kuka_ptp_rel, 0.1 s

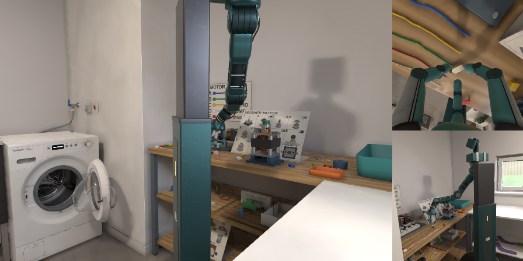R joints -76 32 52 41 -58 114, 139 528 58, -6 9 -99, 59 -80 -11, 35, tips 0 -26 153, 22 13 153, -22 13 153. Torso joints 781. Base. Camera -283 -900 296, 20 97 -10, 98 -20 0

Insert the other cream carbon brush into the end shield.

PTP_REL {A1 0.19, A2 -0.38, A3 0.00, A4 0.39, A5 -0.17, A6 -0.87}
GRIP(34.7)
